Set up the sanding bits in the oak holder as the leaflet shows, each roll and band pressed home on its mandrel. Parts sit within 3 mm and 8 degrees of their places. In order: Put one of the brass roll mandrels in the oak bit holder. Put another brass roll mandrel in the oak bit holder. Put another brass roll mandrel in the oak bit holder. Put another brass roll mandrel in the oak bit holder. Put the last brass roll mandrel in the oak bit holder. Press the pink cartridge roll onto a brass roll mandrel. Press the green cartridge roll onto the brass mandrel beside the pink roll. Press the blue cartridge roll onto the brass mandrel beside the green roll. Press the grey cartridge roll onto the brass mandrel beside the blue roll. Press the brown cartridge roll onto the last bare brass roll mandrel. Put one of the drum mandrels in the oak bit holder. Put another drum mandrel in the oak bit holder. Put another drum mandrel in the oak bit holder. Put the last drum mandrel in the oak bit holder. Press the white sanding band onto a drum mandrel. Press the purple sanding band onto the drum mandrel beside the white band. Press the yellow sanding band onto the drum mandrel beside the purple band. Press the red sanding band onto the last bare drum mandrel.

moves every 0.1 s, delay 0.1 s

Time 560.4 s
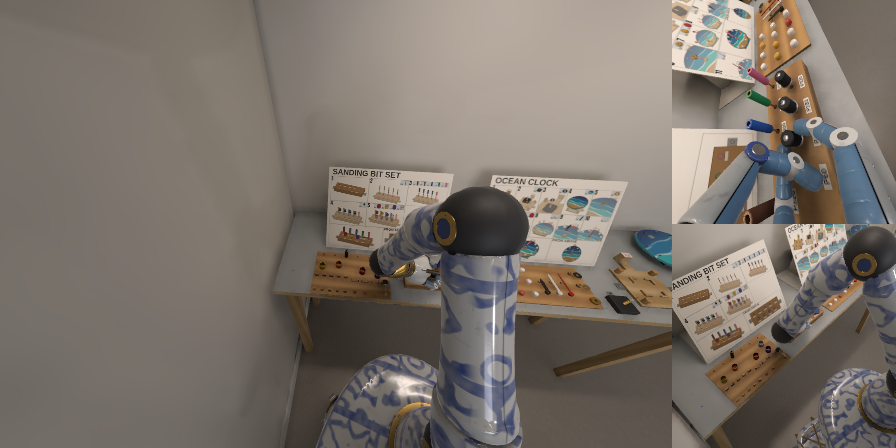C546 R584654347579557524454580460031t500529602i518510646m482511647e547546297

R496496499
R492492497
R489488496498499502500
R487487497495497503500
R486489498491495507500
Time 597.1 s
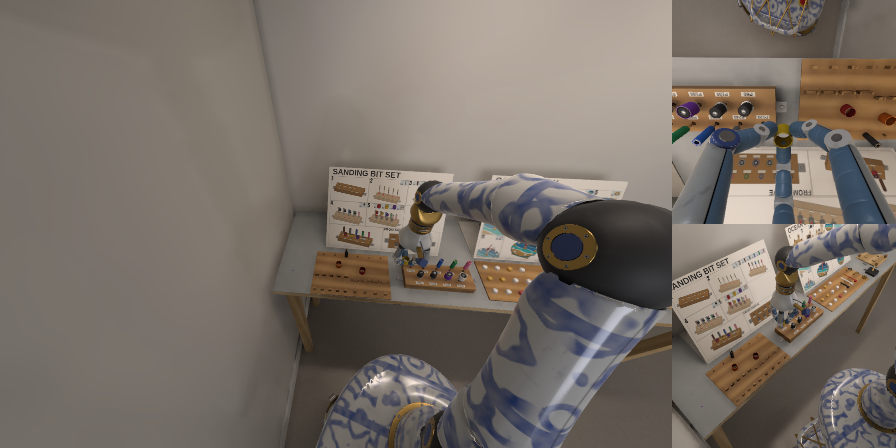C546 R562641350499600500417499556017t500483646i514508646m485508646e566537280

R552507492
R541510494
R529512496
R516513497
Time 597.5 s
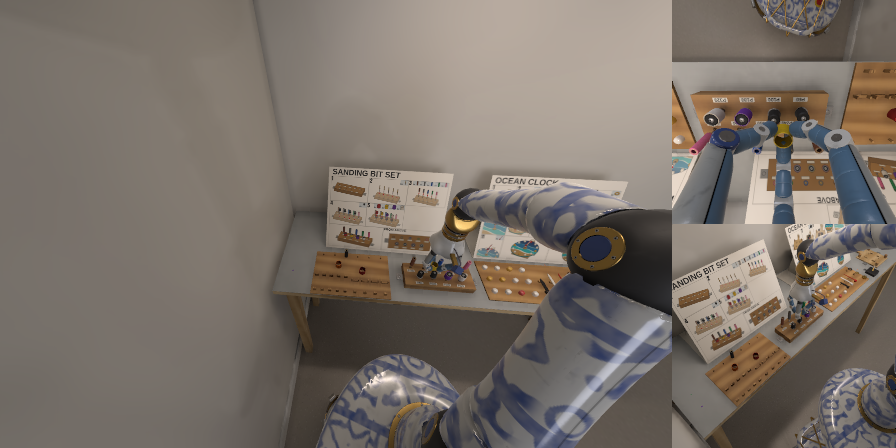C546 R582645347499600500418499557017t500483646i514508646m485508646e572538278

R506510499
R501506500
hold
R500500500
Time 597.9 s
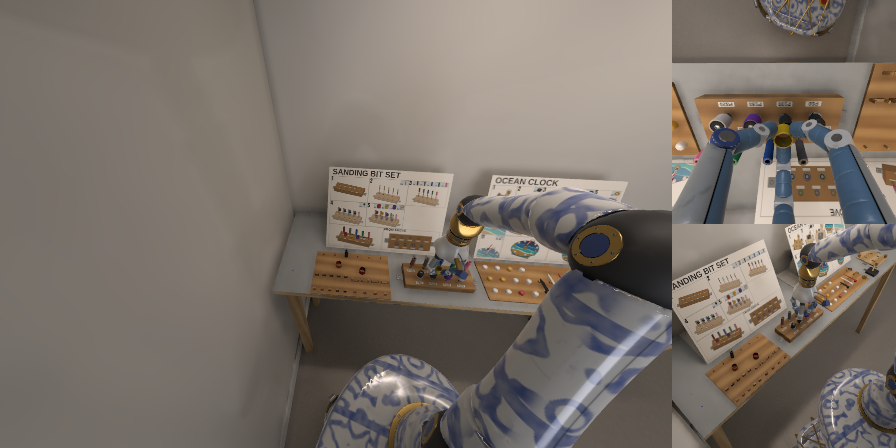C546 R585648346500600500418500557017t500483646i514508646m485508646e575539280

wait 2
R498501500
R497503499m506495497
R497503499
R499503500
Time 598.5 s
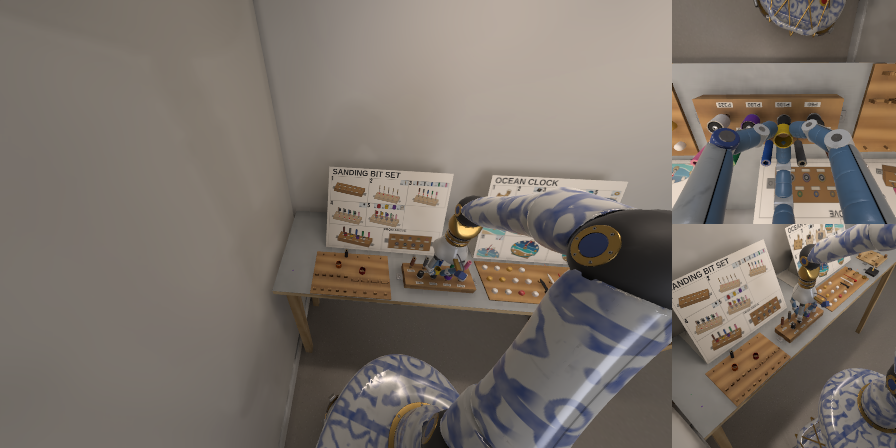C546 R584649346500600500418500557017t500483646i513508646m485508646e575539280

R500504500
R500505500500500501500
R500505499
R501505499
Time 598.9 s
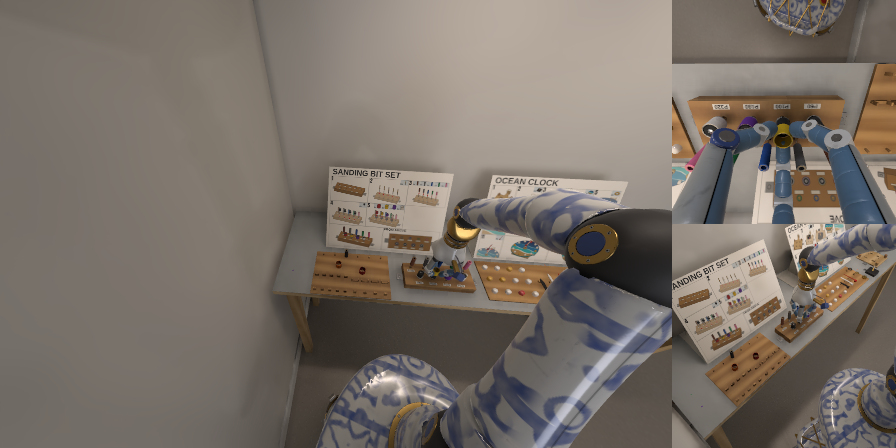C546 R584651346499600500418500557017t500483646i513508646m484508646e575540281

R501506499
R501506499
R500506499i495496497m506496497
R500505499
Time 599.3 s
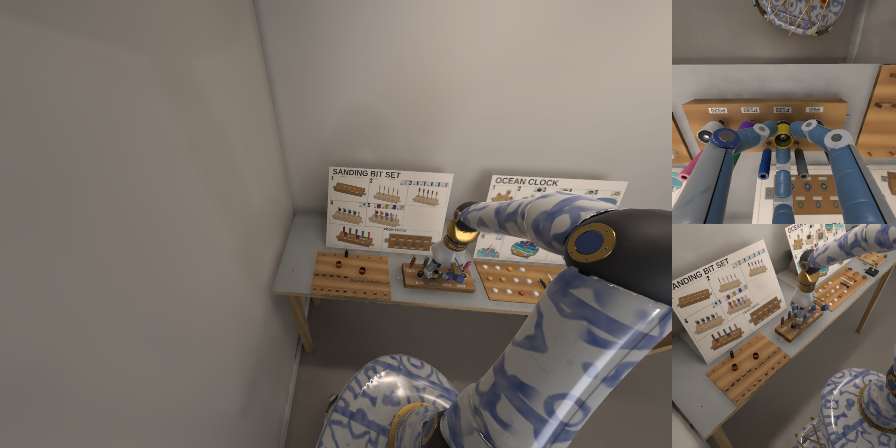C546 R584653346499600500418499557017t500483646i513508646m484508646e576541282

R500505500
R500505500
hold
R500502500
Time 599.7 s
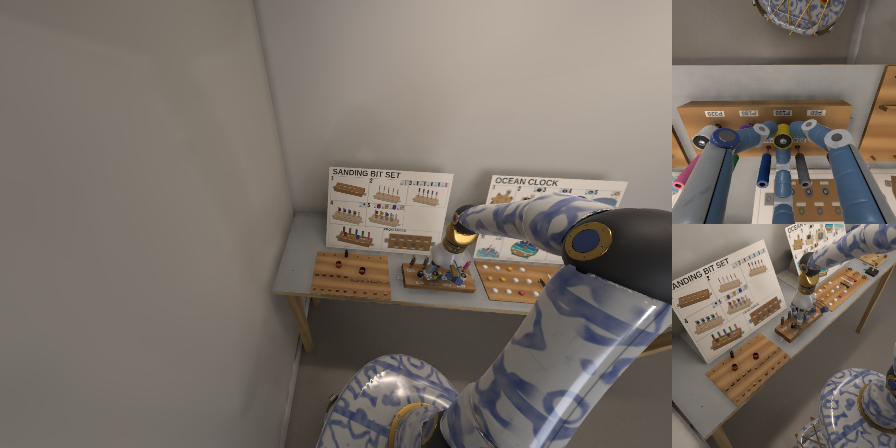C546 R584655346499600500418499557017t500483646i513507646m484508646e577541283

hold
hold
Rt500504498i497498498m504497498
R500501500t500501500i499499500m501499500
R500500500t500499500i501500500m499500500
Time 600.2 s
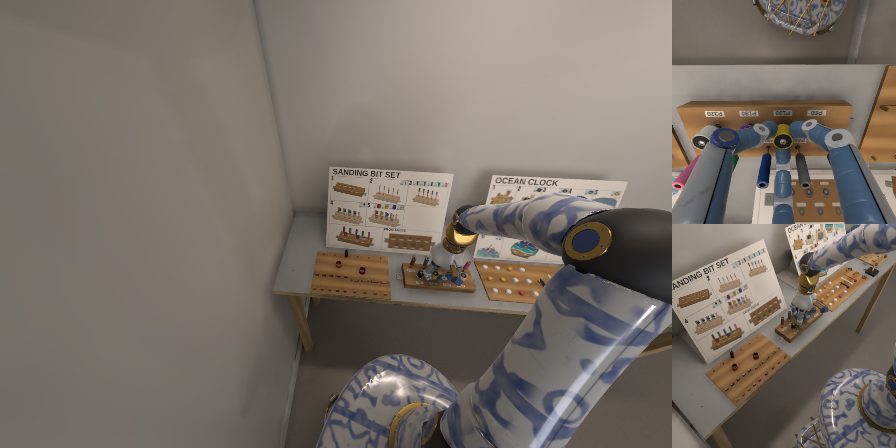C546 R584655346499600500418499557019t500482647i514508646m484508646e577541283

Rt500498500i501501500m499501500
R500499500t500498500i502501500m498501500
R500498500t500498500i502501500m498501500
R500494500t500496500i505503500m496502500
R500489500m497502500
R498480500t500497500m498502500
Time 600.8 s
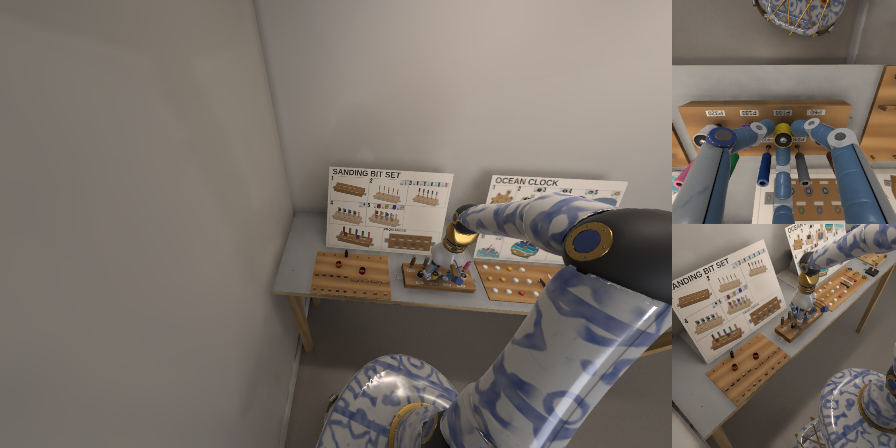C546 R584654345499600500418499557025t500479647i517509646m481510646e576541282

R494472501
R485469502m500501500
R475471504i501501500
R462478507
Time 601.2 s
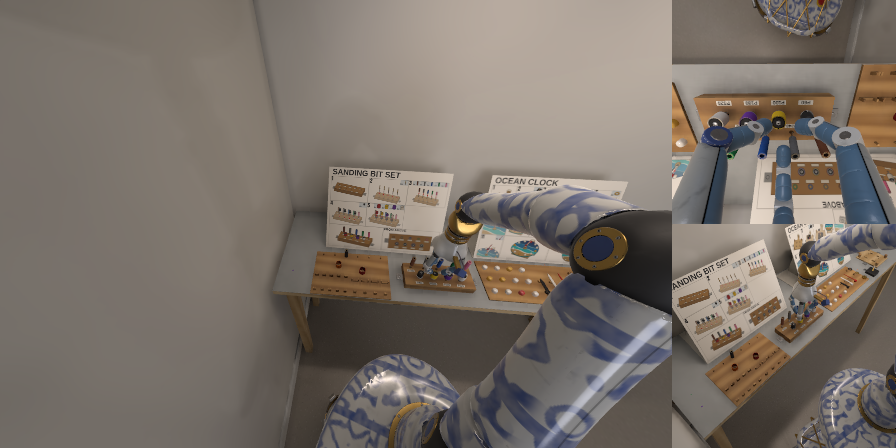C546 R581644346499600500418499557031t500476647i520511646m479511646e572538278

R452486509
R445497510499499500500
R442506511
R442516511500500500500
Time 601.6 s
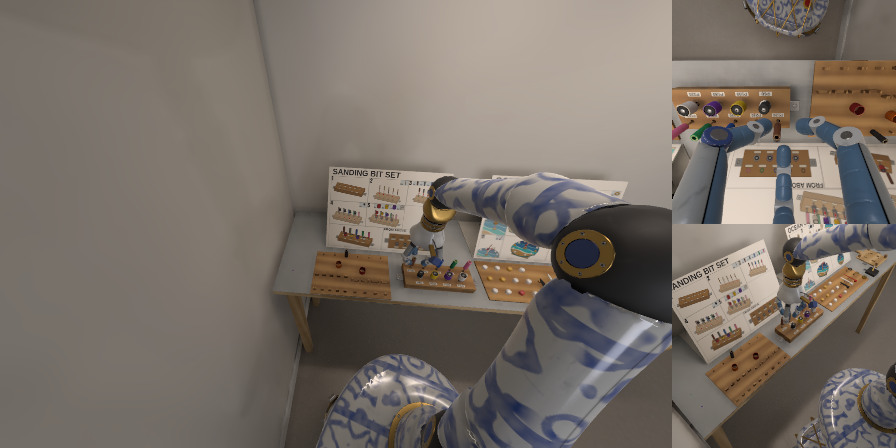C546 R562637349500600500418500557032t500476647i521512646m479512646e566536278

R443522510
R449526509e491514527
R455529508
R466528506
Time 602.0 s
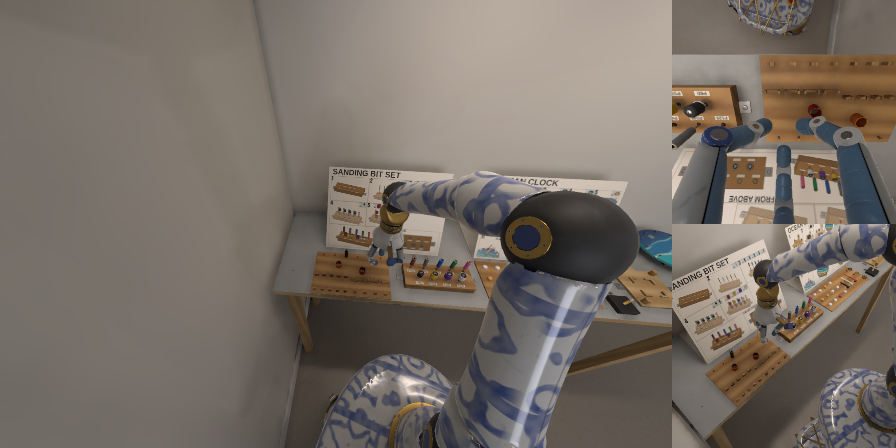C546 R539646354501600499418501557032t500476647i521512646m480512646e560540288

R477524504
R488518502
R496512501
R500506500
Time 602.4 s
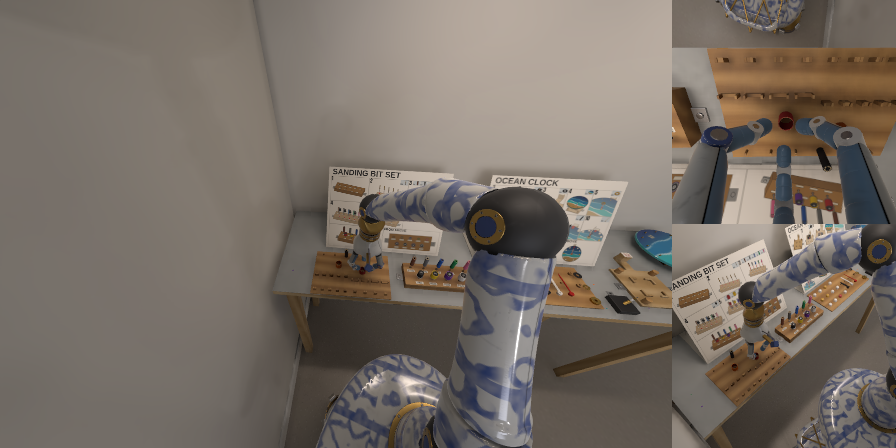C546 R528656356500600500418500557032t500476647i521512646m480512646e557546296

hold
hold
hold
R500504499
R499508498
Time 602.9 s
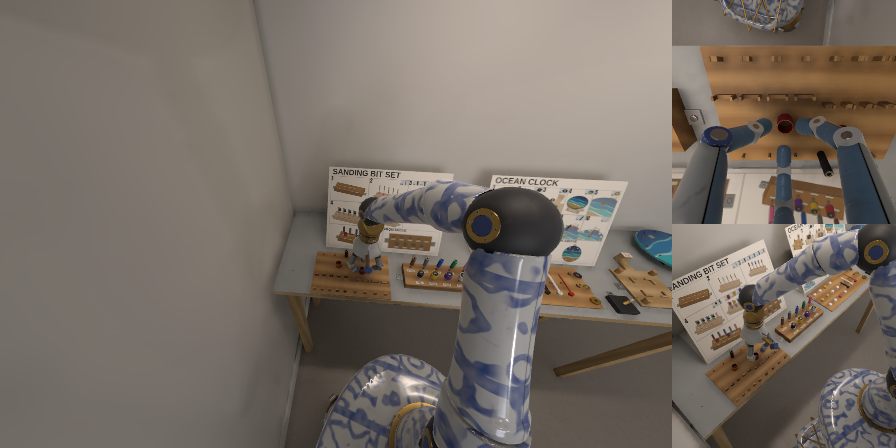C546 R528658356500600500418500557032t500476647i521512646m480512646e557546297

R499510498
R499510499
R500508500
R500506500
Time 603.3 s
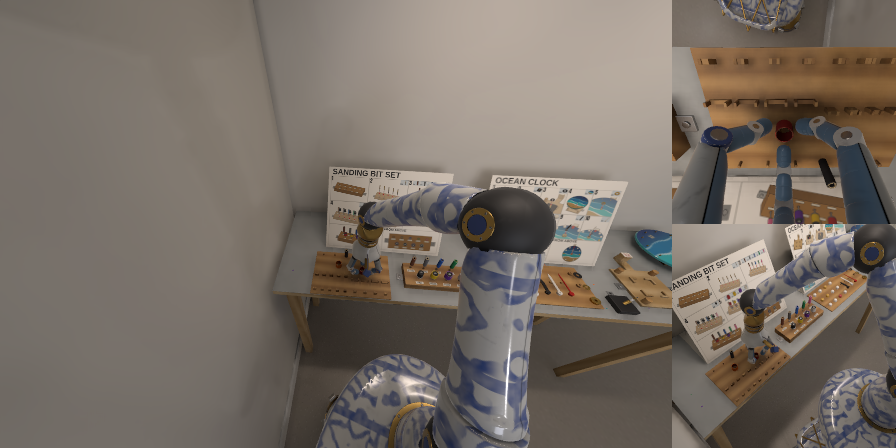C546 R527662355500600500418500557032t500476647i521512646m480512646e556548299

hold
hold
hold
Rt500505500i497498500m504498500
hold
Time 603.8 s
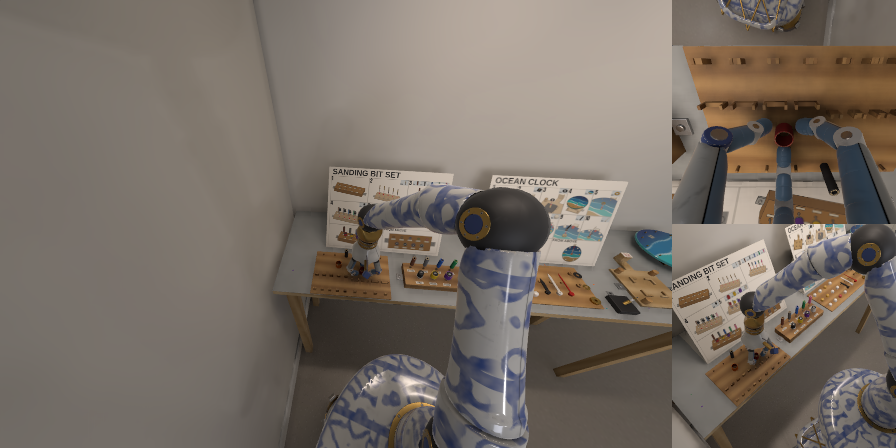C546 R527663355500600500418500557032t500476647i521512646m480512646e556548300

Rt500505500i497498500m504498500
Rt500505500i496498500m504498500
Rt500505500m504498500
Rt500505500i496498500m504498500
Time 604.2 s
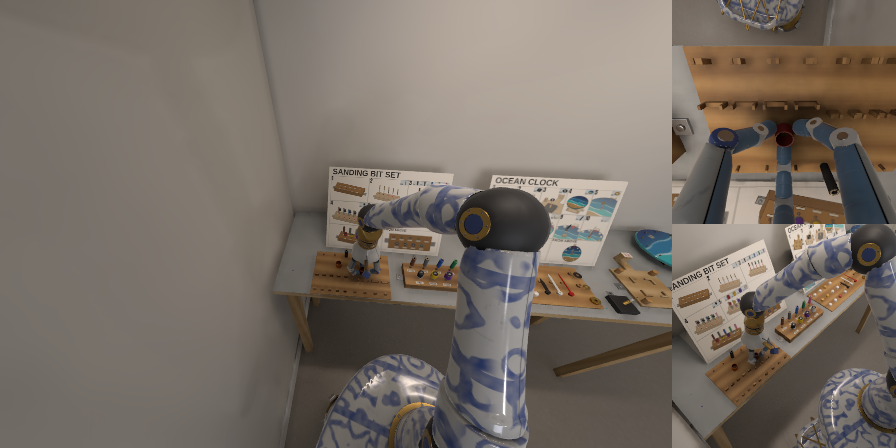C546 R527663355500600500418500557021t500482647i517510646m484509647e556548299

Rt500501499i498499499m502499499
Rt500504497i494497497m506496496
Rt500505497i493496496m507496496
hold
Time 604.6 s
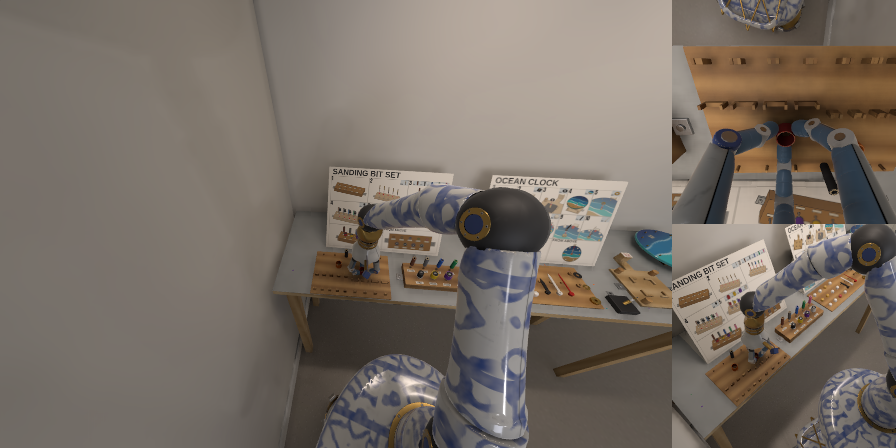C546 R527663355500600500418500557018t500484646i516509646m485509647e556548299

hold
R500495500
R502488500
R507478499
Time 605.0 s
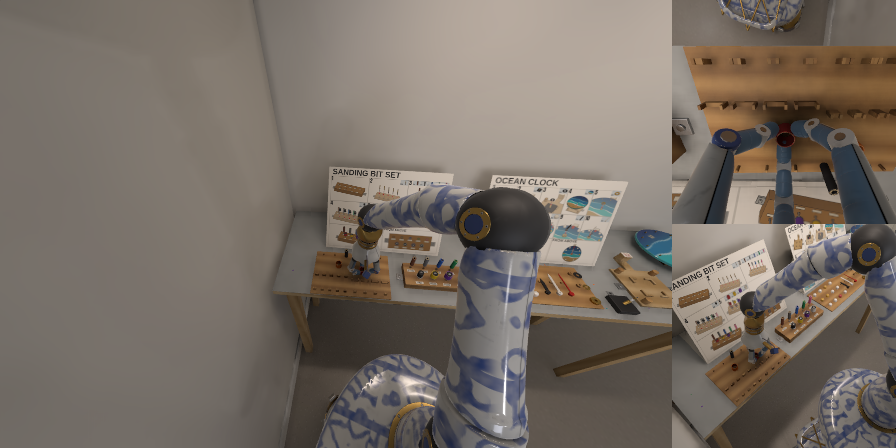C546 R527663355500600500418500557017t500485646i516509646m486508646e556548299

R515471497
R530467494
R544467492
R555472491
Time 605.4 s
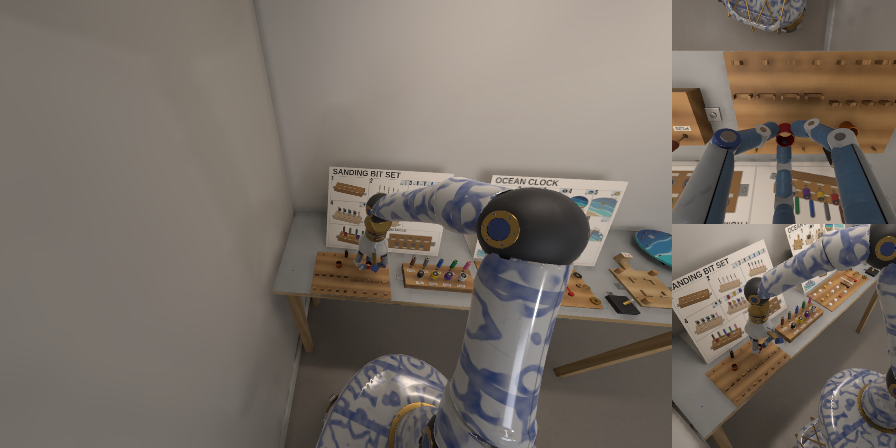C546 R534652354500600500418500557017t500485646i516509646m486508646e559542291

R560479490
R561490489
R558498490
R547506492
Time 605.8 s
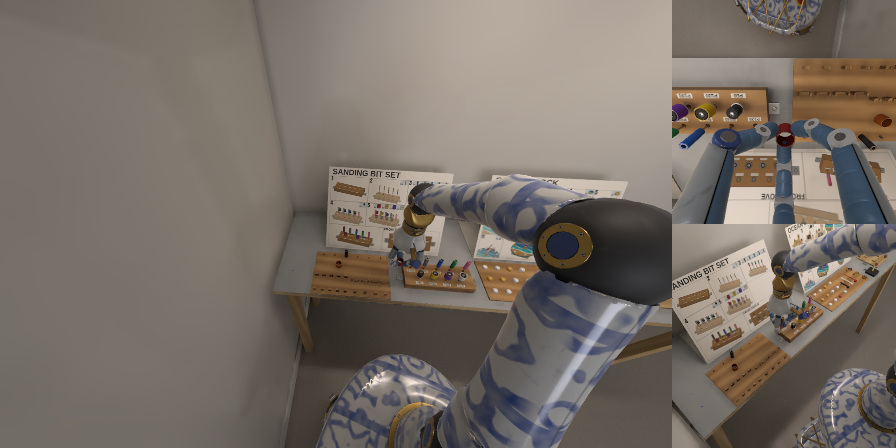C546 R558643350499600500418499557017t500485646i516509646m486508646e566537281

R534511494
R518513497
R507511499
R502506499
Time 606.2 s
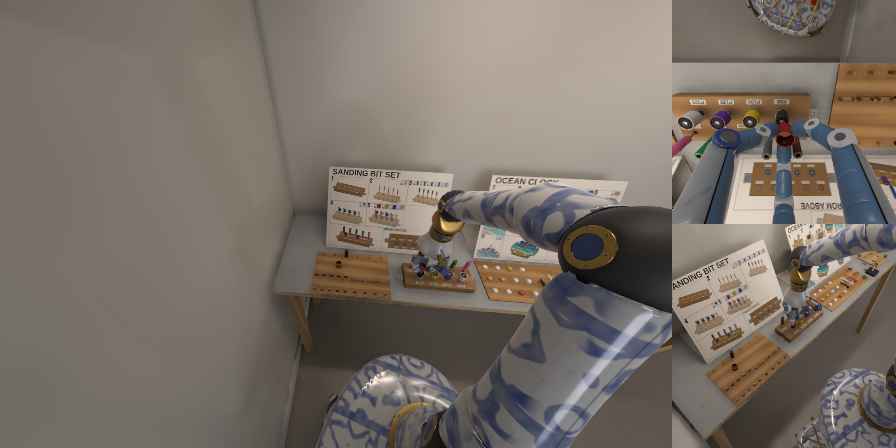C546 R573647347499600500418499557017t500485646i516509646m486508646e571538280

R500502500500500499500
hold
hold
R500500500
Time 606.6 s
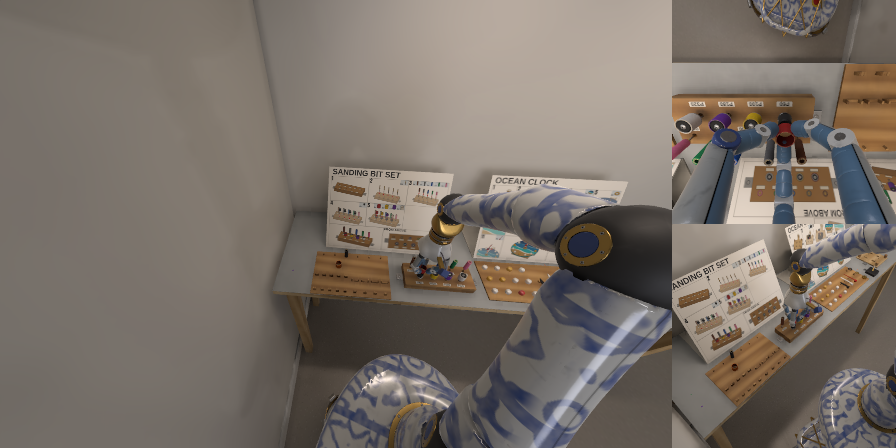C546 R574648347500600500418500557017t500485646i516509646m486508646e572539281

R500502499501500499500
R500504498503501497500
R499505498
R500505498501500498500
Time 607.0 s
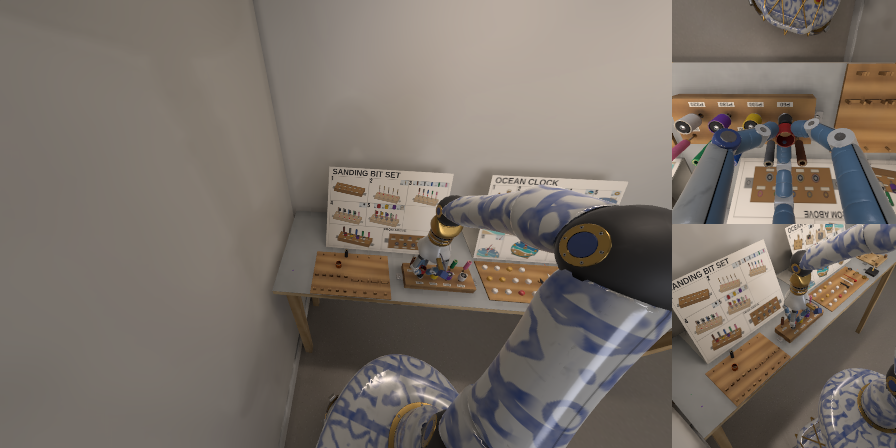C546 R574649347502600502418501557017t500485646i516509646m486508646e571538280

R501506500
R501506500
R500506500
R500506500
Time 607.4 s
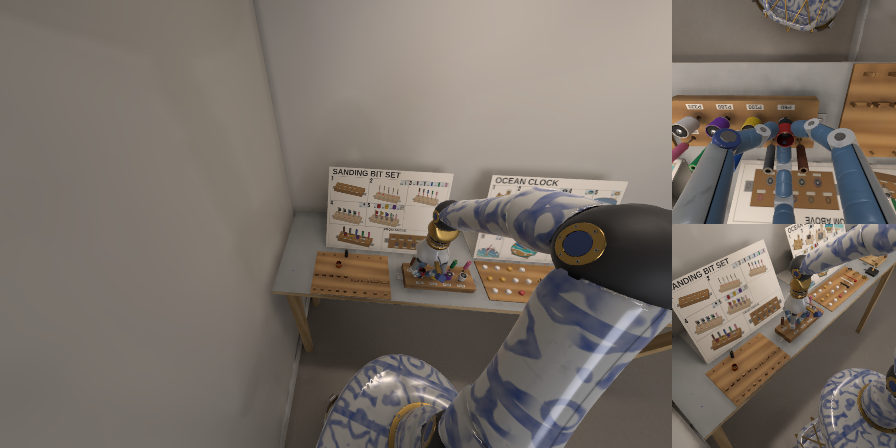C546 R574652347504600502418502557017t500485646i516509646m486508646e571539281

R500506500
R500505500
R500505500
R500505500
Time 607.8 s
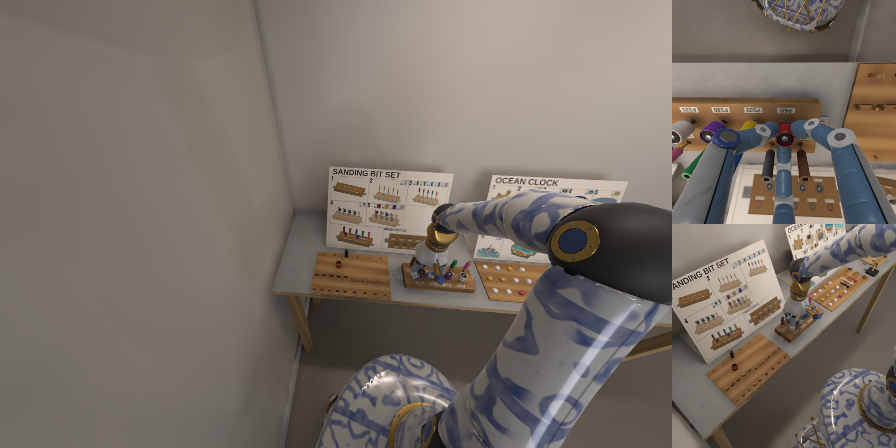C546 R574654347504600502418502557017t500485646i516509646m486508646e571540282

R500505500
hold
hold
Ri495498498
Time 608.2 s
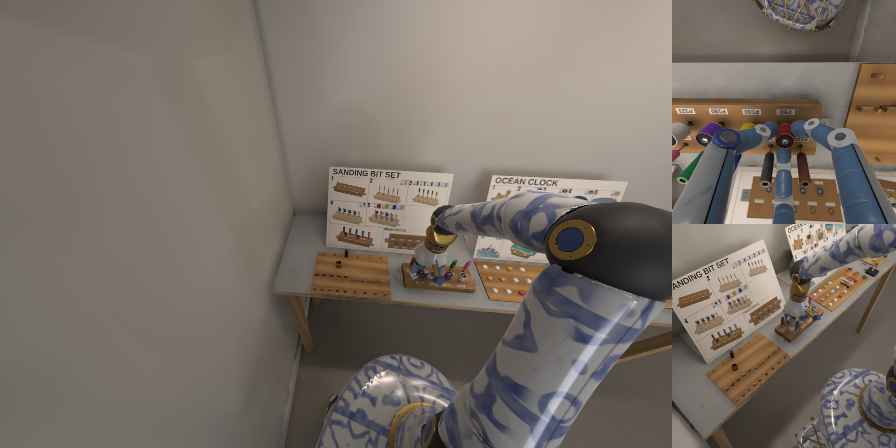C546 R574655347504600503418502557017t500485646i515509645m486508646e571540283

R501502500t500502499i497499499m503499499
R501501500t500499500i499500500m500500501
R500500500i501500500m499500500
Rt500498500i501501500m499501500
R500499500t500498500i502501500m498501499
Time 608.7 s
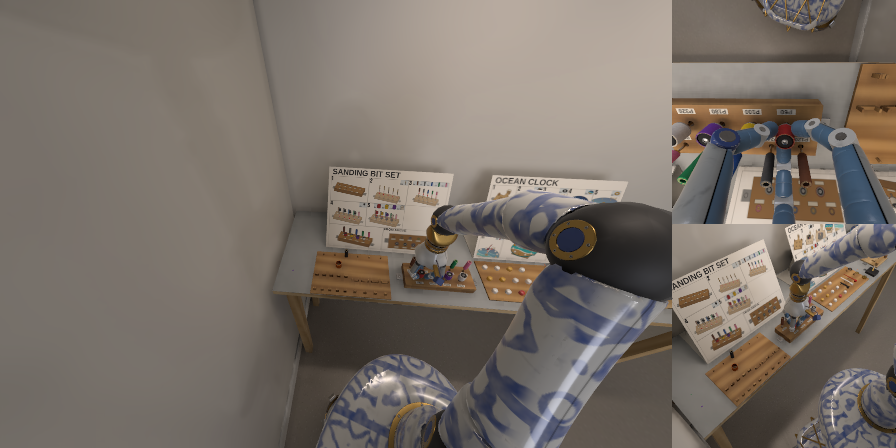C546 R574655347504600502418502557019t500483646i516509646m484509647e571540283

R500498500t500497500i503502500m497502500
R500493500t500495500i504503500m496502500
R501488500t500495500i503502500m497502500
R502478501i501501501
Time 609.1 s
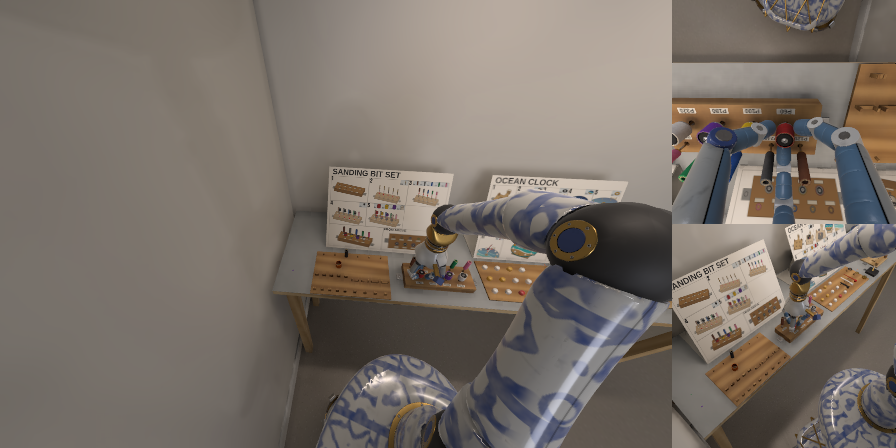C546 R574654347504600502418502557026t500480646i519511646m482510646e571540282

R504471504m499501500
R511468510
R518470515
R521471517
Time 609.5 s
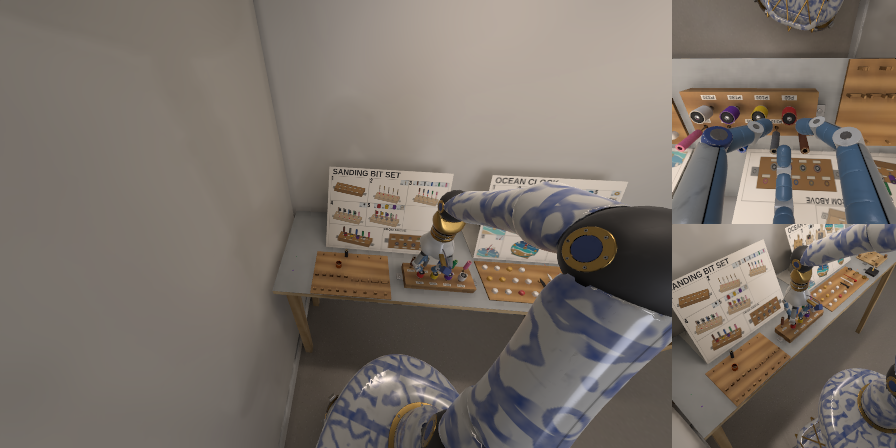C546 R576643349504600503418502557031t500476646i521512647m480512646e570537278

R519473516
R514480511
R508487507
hold
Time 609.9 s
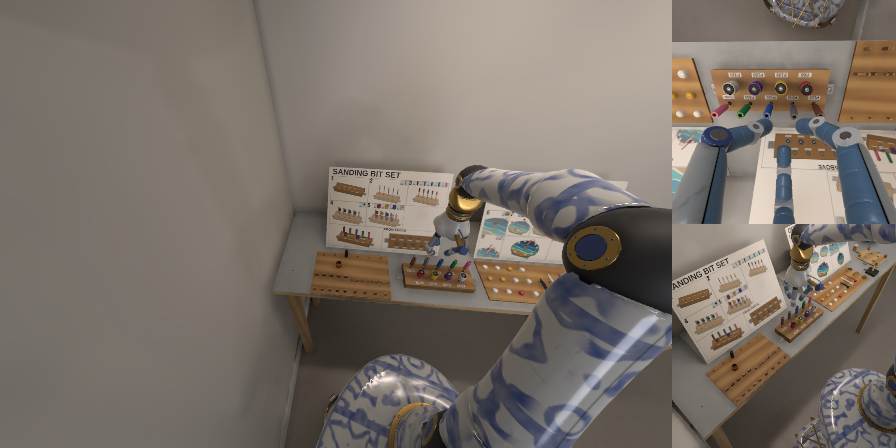C546 R584632355504600502418502557031t500476646i520512647m480512646e572538279

hold
R500500500
hold
hold
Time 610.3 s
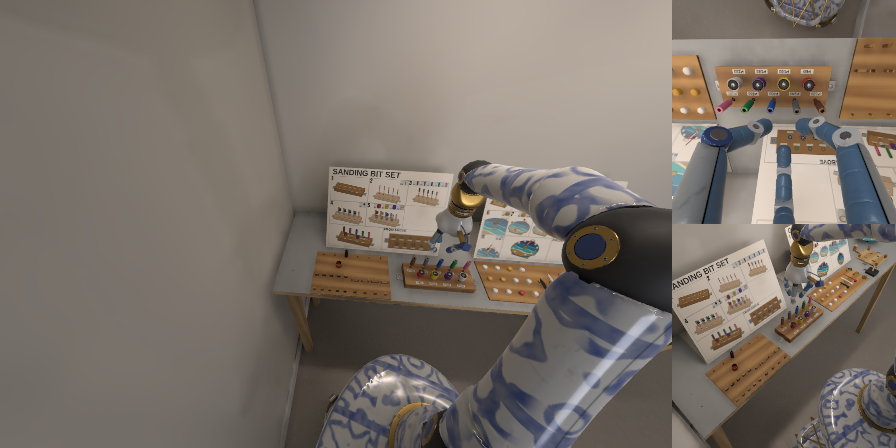C546 R584631356504600502418502557031t500476646i520512647m480512646e572538279

hold
hold
hold
hold
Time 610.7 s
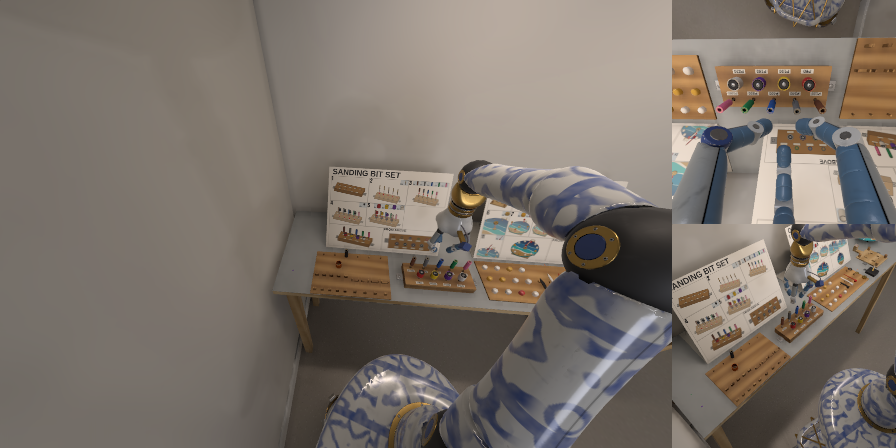C546 R584631356504600502418502557031t500476646i520512647m480512646e572538279

hold
hold
hold
hold
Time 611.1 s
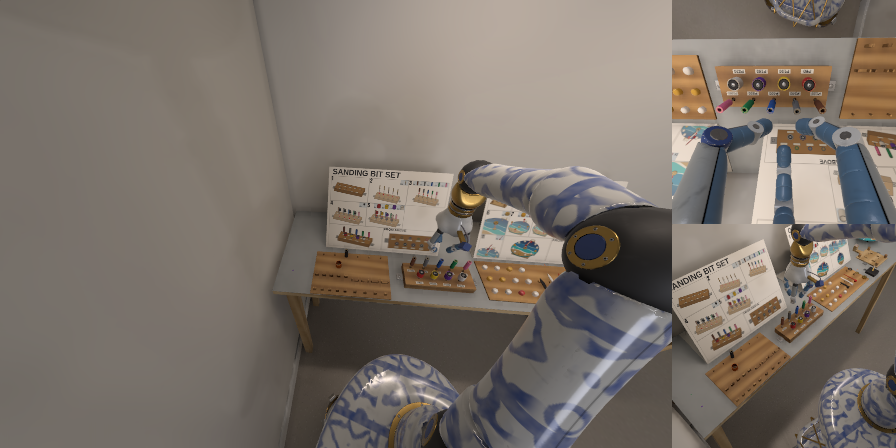C546 R584631356504600502418502557031t500476646i520512647m480512646e572538279

done
